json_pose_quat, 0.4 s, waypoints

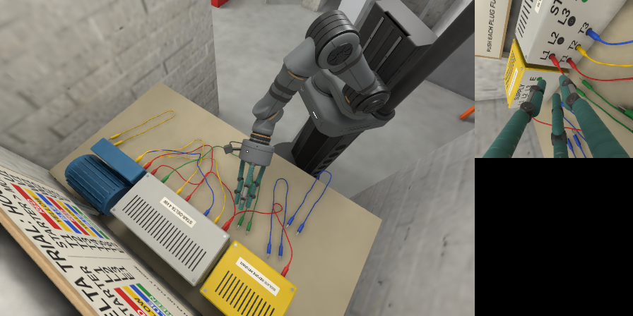R 509 357 159, 43 70 -57, 60 -69 -41, 30. Base. Camera 585 518 831, -13 -43 -90, -97 25 3
{"arm": {"position": [0.509, 0.357, 0.159], "rotation": [0.325, -0.856, -0.223, -0.334], "gripper": 0.030}, "base": [0.000, 0.000, 0.000]}

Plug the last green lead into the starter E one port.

{"arm": {"position": [0.493, 0.369, 0.141], "rotation": [0.328, -0.856, -0.234, -0.324]}}
